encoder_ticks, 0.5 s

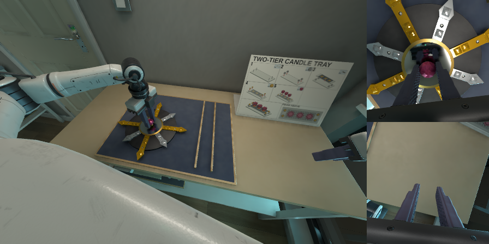R joints 87 68 -75 126 -101 92 34, 437 -291 177, 32 -4 -95, 36 -92 16, 35. L joints 67 65 -72 110 -100 90 130, 421 323 55, 0 0 -100, 100 -6 0, 33. Torso joints 305. Base. Head 23 50. Camera 140 30 508, 58 25 -77, 39 -92 0
3033,2821,1196,3482,901,3100,2432,35,2811,2790,1225,3297,910,3071,3526,33,305,0,0,2048,2312,2623

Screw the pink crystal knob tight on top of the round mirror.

3033,2821,1196,3482,900,3100,2432,35,2810,2790,1222,3297,908,3067,3401,21,305,0,0,2048,2311,2623
